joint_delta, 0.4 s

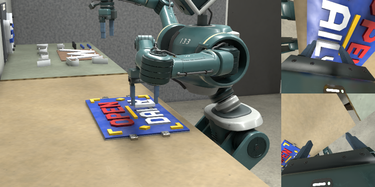R joints 21 121 -3 100 -57 103 -142, 301 -474 230, 0 0 -100, -51 -86 0, 110. L joints 92 29 -82 133 -82 96 14, 277 68 40, 0 0 -100, 100 -1 0, 75. Torso joints 248. Base. Camera 670 1396 422, -27 -93 -25, -96 27 0

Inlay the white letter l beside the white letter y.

L497502498501496499498494 B500500500
